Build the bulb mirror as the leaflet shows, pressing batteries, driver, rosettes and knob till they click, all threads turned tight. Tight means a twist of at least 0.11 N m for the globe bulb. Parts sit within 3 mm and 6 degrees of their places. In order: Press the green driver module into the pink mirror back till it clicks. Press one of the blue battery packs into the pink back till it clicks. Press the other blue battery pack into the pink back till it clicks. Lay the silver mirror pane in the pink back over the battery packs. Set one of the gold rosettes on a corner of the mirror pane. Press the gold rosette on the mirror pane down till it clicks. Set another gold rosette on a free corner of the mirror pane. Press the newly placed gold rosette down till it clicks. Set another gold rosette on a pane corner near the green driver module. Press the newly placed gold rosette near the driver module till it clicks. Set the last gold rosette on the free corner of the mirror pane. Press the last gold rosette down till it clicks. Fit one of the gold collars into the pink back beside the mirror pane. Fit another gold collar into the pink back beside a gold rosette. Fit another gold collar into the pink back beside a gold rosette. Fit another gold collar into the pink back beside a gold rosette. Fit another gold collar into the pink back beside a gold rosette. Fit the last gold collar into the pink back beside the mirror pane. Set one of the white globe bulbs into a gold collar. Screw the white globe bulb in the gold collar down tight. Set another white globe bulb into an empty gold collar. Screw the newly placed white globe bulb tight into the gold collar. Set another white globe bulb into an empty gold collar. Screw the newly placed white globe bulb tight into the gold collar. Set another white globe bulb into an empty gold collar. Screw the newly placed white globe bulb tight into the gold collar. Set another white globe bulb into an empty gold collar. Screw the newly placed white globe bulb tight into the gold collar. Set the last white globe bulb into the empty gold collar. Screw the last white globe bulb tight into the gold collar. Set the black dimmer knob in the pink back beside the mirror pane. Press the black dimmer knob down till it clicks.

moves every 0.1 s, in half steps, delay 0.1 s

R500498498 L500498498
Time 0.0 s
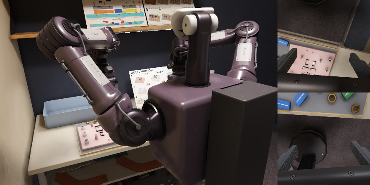C520 R550608520500600500587500549110e616525486 L458589470500600500413500451110e449514394

R500494498 L500494498
R500482498e495484503 L501484496e501484504
R501466496e495466503 L501468496e499468504
R501454496e496456501 L501454496e501458504
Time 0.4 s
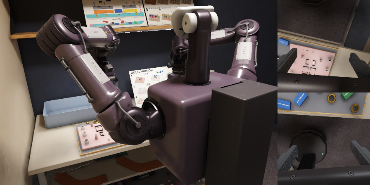C520 R550605520500600500587500549110e616524486 L459586470500600500413500451110e450512394

R501446496e494454499 L501446496e505456505
R500452498e494456501 L500452498e503458507
R500458498e493460503 L500458498e501460506
R500460498e495460503 L498460498e501462504
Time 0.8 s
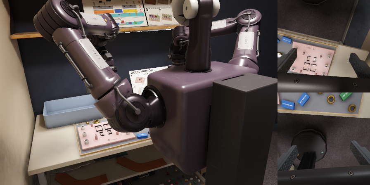C520 R550595520500600500587500549110e616514486 L459575470500600500413500451110e450503394

R498460498e495460503 L498460498e501462504
R500460498e495460503 L501460496e501462506
R501462496e495462503 L501462496e499462506
R501470496e496466507 L500472498e496464507
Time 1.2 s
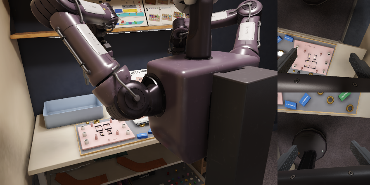C520 R550586520500600500587500549110e616505486 L458566470500600500413500451110e450494393

Re494480507 L500488498e496480507
L500498498
hold
hold
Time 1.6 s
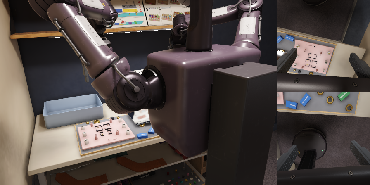C520 R550584520500600500587500549110e616501486 L458564470500600500413500451110e449489394

hold
hold
R502496498
R506496501502500500500
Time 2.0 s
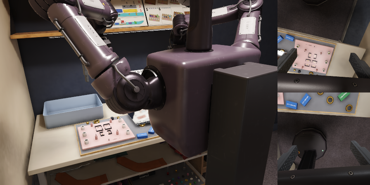C520 R550584520500600500587500549110e616501486 L459564470500600500413500451110e449489394

R513496507
R520494511502500500500
R528490512504500501500e511494488
R533488515506500499500e514490483
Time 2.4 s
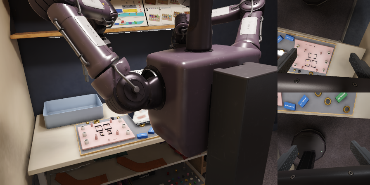C520 R553583522499600501587500549110e618501486 L458564470500600500413500451110e449489394

R541488517506500499500e518494483
R547488518506500501500e525498481
R553488520506500501500e527498477
R557488519506500501500e530500476
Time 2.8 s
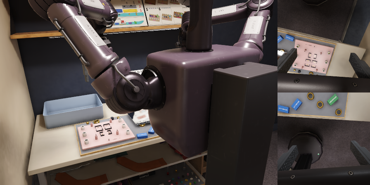C520 R562580527499600506587498549110e624500481 L458564470500600500413500451110e449489394

R562488518506500501500e535502473
R564490516505500503500e537506471
R567494513505498503500e539510470
R568500509505496503500e540512468
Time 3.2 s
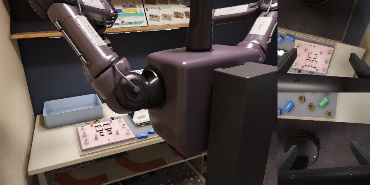C520 R576578531496599510587498549110e633501474 L459564470500600500413500451110e449489394

R565506504505494505500e542518468
R562510499503494507500e541524470
R557516494503492507500e539528472
R551522491502490509500
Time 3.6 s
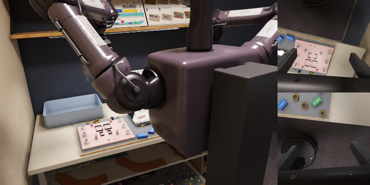C520 R591581533491599512584502553110e643506467 L459564470500600500413500451110e449489394

R541528489500486508500
R536538485500482508500
R532550484501476506500e533550489
R525558481502468502500e531560497
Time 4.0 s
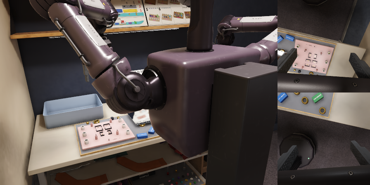C520 R600588531482598511577507564110e652514460 L459564470500600500413500451110e449489394

R513562478502464502500e524560503
R499564475503460503500e519562506
R489566475503456503500e516564512
R481564473504452501500e508560518
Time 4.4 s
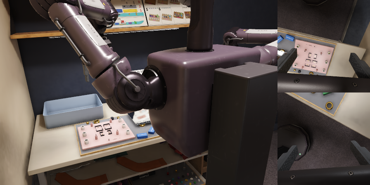C520 R602603526477597507555507583110e658527460 L459564470500600500413500451110e449489394

R473560474504450501500e503558523
R465556472504448499500e498552528
R463552473506446499500e494544529
R462546475506444499500e488544534
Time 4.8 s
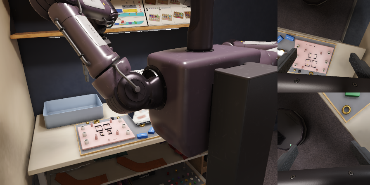C520 R595617521475597500518505598110e659539464 L459564470500600500413500451110e449489394

R462540477507444497500e486536538
R464536478507444495500e481526539
R468532479509446496500e482520537
R471526481510448494500
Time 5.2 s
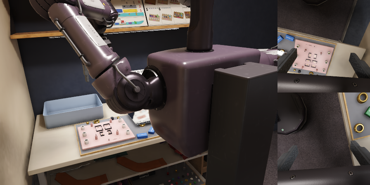C520 R587626517479598495475500597110e657547471 L459564470500600500413500451110e449489394

R475520484510448494500
R480518488508450493500
R486516491508454492500e479508530
R489512494508458492500e480496528 Le499498506
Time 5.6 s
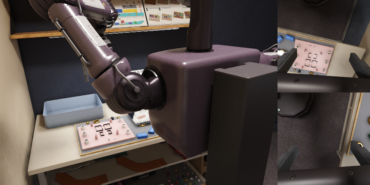C520 R582631514486599494439496579110e653550477 L459564470500600500413500451110e449489394

R491510494508462492500e482494527
R495506497508460490500e480490526 Le501504504
R499504496506466491500
R500502498506474493500
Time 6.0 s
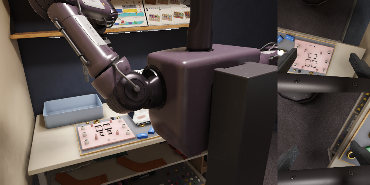C520 R581633514494600497419497558110e649549482 L459564470500600500413500451110e449489394

R502502498504478493500e489492514
R502500498503482495500
R502500500503486495500
R500500498503490497500
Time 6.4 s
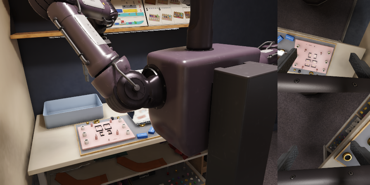C520 R581634514499600499410499544110e647548484 L459564470500600500413500451110e449489394

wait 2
R501498496500500500500
hold
L497502495
L488516491
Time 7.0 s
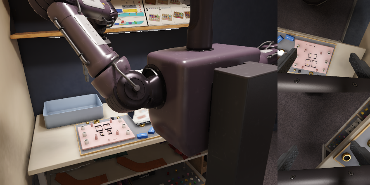C520 R582634514500600500409500541110e647548485 L459564470500600500413500451110e449489394

L475534484
L456560476
L441582469
L436590466e442554483
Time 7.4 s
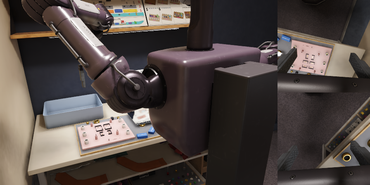C520 R582634514500600500409500541110e646548485 L453572468500600500413500451110e444493392

L434592465
L434592465
L436592466e452562483
L436592466e451576481
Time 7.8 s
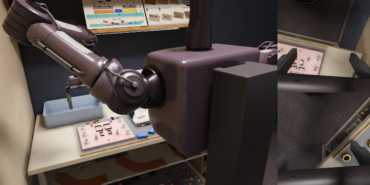C520 R581634514500600500409500541110e647548485 L439592461500600500413500451110e432504388

L434592465e455582480
L433592467e463576480
L435590468e471572481
L438588466e478570481
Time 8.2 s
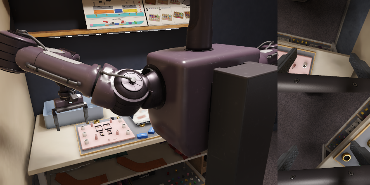C520 R581634514500600500409500541110e647548485 L424614453501600500413500451110e422521383

L443582469e483562484
L458562477e490542490
L472538486e495522495
L489516494
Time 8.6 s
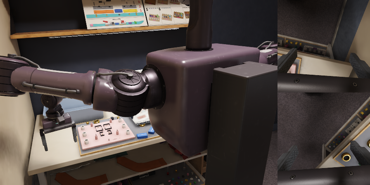C520 R581634514500600500409500541110e647548485 L412631447501600500413500451110e419535379

hold
hold
hold
L500498498
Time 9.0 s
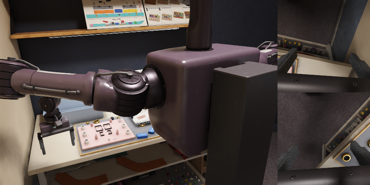C520 R581634514500600500409500541110e647548485 L410634446500600500413500451110e418536378

L500498498502500500500
L501498496
L501496496
hold
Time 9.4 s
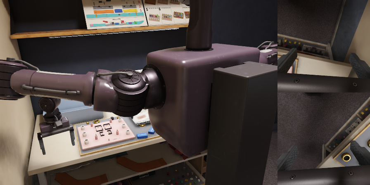C520 R581634514500600500409500541110e647548485 L410633446500600501413500451110e418536378

hold
hold
B503500500
B509499500
B518498499
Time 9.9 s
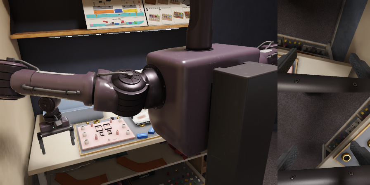C520 R581634514500600500409500541110e646548485 L410633446500600501413500451110e418536378

B527498499
B535497499
L500502502 B541497499
B545496498
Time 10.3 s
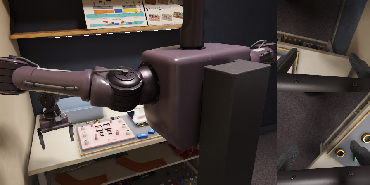C520 R577634524500600500409500541110e642548495 L405633457500600501413500451110e414536389

B546496498
B547496498
B546496499
B543497499
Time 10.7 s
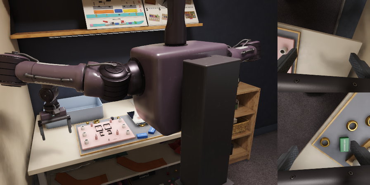C520 R569634543500600500409500542110e634548513 L397633477500600500413500451110e405536408

B538497499
B532497498
B525498499
B516499500
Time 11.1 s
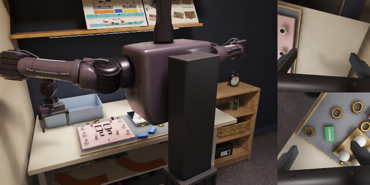C520 R562634559500600500409500542110e627548529 L390634493500600500412500452110e398536424

B507500500
hold
hold
hold
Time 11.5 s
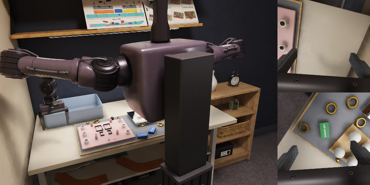C520 R561634563500600500409500542110e626548532 L388633497500600501412500452110e396536428

hold
hold
hold
hold
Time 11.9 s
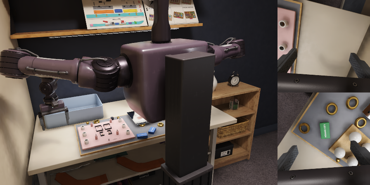C520 R560634563500600500409500542110e625548533 L388633497500600501412500452110e396536428

hold
R500520498500500500487
R500546500500500500460
R498578502500500500460
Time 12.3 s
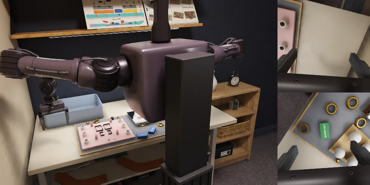C520 R560635563500600500409500542110e625548533 L388633497500600501412500452110e396536428

R496598501500500500460
R498584500502500500500
R500556498502498500460
R500526498502500500467
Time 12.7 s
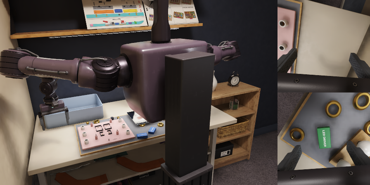C520 R560654563500600500409500542087e621552537 L388633497500600500412500452110e396536428

R500506498
hold
hold
hold
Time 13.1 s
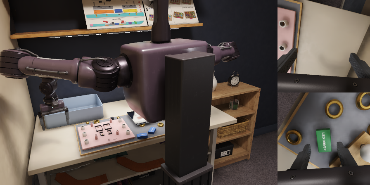C520 R560658563500600500409500542054e620552538 L388633497500600501412500452110e396536428

hold
hold
R501496496
hold
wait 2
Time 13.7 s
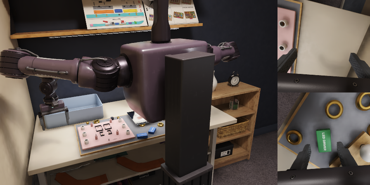C520 R560657563500600500409500542054e620552538 L388633497500600501412500452110e396536428

R502516500
R500534500
R500540500500498500500
R502536500
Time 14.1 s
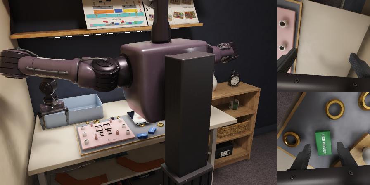C520 R559662563500600500409500542054e619553539 L388633497500600501412500452110e396536428

R500524498
R500510498500500502460
R501502496500500500460e492498507
R500500498500500500460e492492508
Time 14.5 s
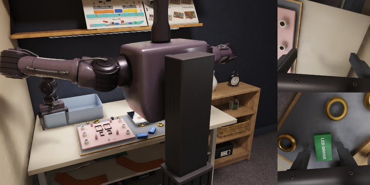C520 R560667563500600500409500541054e617555540 L388633497500600501412500452110e396536428

R500498500e497496503
hold
hold
hold
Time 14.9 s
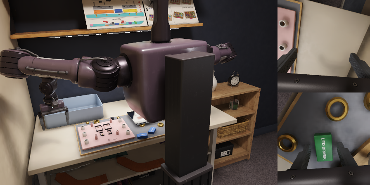C520 R560667563500600500409500541054e617554541 L388633497500600501412500452110e396536428

R500498498500500500460
R500498498500500500463
hold
R500496498
R500478498
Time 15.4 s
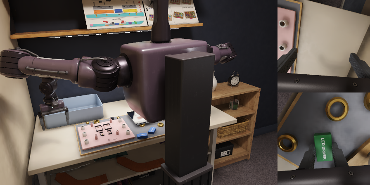C520 R560667563500600500409500541032e617554541 L388633497500600501412500452110e396536428

R497456497500502500500
R475432491500506500500
R449422483500510500500
R417444476500516500500
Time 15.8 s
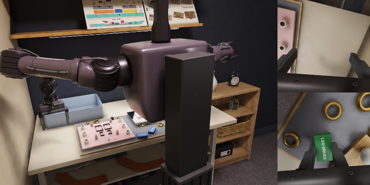C520 R557658562499600500410500543032e618552539 L388633497500600501412500452110e396536428

R392476468500520500500
R383494464500522500500e396506563
R383498464500522500500e387504557
R383498464500524500500
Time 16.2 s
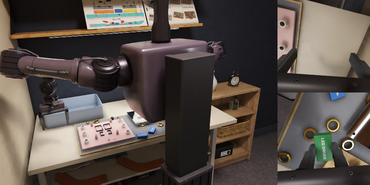C520 R535650556500600500417500556032e603552550 L388633497500600501412500452110e396536428

R385500463500524500500
R385500463500522500500
R383498464500522502500e374502514
R385498465500524502500e372490503
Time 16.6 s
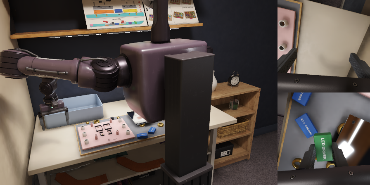C520 R509650548501600500428500569032e577556558 L388633497500600501412500452110e396536428

R385498465500524502500
R385498465500522502500e380504480
R387498465500522500500e378494469
R386496467502522500500e382498458
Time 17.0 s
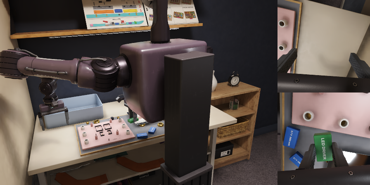C520 R483651540500600500441500581032e550555556 L388634497500600501412500452110e396536428

R387498465502522502500e387496447
R387498463500522502500e387498435
R395498467500520502500e401504427
R425504476502516502500
